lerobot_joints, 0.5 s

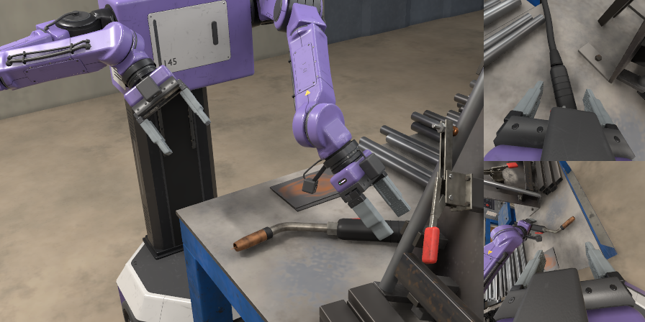R joints 82 74 107 139 40 75 -109, 489 -174 178, 68 27 -68, -17 -84 -51, 80. L joints 104 -15 20 42 -55 -55 104, 754 92 40, 62 31 -72, 50 -87 5, 80. Torso joints 583. Camera 1442 -517 633, -80 38 -46, 46 89 -7
{"right_j1.pos": 81.8, "right_j2.pos": 74.1, "right_j3.pos": 106.9, "right_j4.pos": 138.5, "right_j5.pos": 40.4, "right_j6.pos": 74.9, "right_j7.pos": -108.5, "right_grip.pos": 85, "left_j1.pos": 103.7, "left_j2.pos": -14.6, "left_j3.pos": 20.4, "left_j4.pos": 42.2, "left_j5.pos": -54.9, "left_j6.pos": -54.6, "left_j7.pos": 104.1, "left_grip.pos": 85, "t1.pos": 583.4}

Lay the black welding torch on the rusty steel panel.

{"right_j1.pos": 81.9, "right_j2.pos": 74.1, "right_j3.pos": 107.0, "right_j4.pos": 138.5, "right_j5.pos": 40.5, "right_j6.pos": 74.9, "right_j7.pos": -108.6, "right_grip.pos": 85, "left_j1.pos": 95.2, "left_j2.pos": -14.9, "left_j3.pos": 20.6, "left_j4.pos": 29.6, "left_j5.pos": -54.1, "left_j6.pos": -55.6, "left_j7.pos": 98.3, "left_grip.pos": 85, "t1.pos": 583.5}
